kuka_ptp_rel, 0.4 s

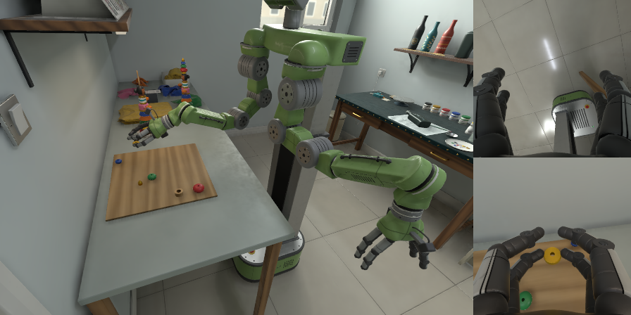R joints -20 -22 68 70 -11 -67 138, 658 -100 177, 90 -12 -42, -13 -99 0, 18, tips 18 -18 145, 18 16 145, -18 20 146, -18 -20 146. L joints 96 -15 91 41 50 -135 112, 29 660 124, -2 19 -98, 93 -36 -9, 126, tips 18 74 147, 18 -74 147, -18 -74 147, -18 74 147. Torso joints 647. Base. Camera 556 833 664, -31 -77 -56, -94 35 4

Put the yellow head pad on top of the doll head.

R: PTP_REL {A1 7.90, A2 -4.92, A3 6.60, A4 6.03, A5 6.57, A6 -7.27, A7 -3.48}
R: GRIP(17.3)
